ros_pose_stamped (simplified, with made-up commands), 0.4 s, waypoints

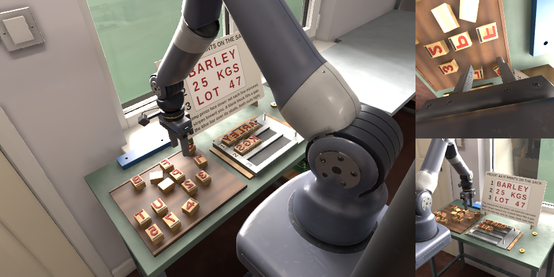R 516 60 80, 0 -1 -100, 100 1 0, 49. Base. Camera -56 364 621, 63 -46 -63, -64 -77 -8
pose: {position: {x: 0.5160, y: 0.0598, z: 0.0800}, orientation: {x: 0.705, y: 0.709, z: -0.004, w: 0.004}}
gripper: {position: 0.0490}
base: {forward: 0.0000, left: 0.0000, turn_left: 0.000}

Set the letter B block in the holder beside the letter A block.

pose: {position: {x: 0.5338, y: 0.1943, z: 0.0622}, orientation: {x: 0.705, y: 0.710, z: -0.002, w: 0.002}}
base: {forward: 0.0000, left: -0.0001, turn_left: 0.000}
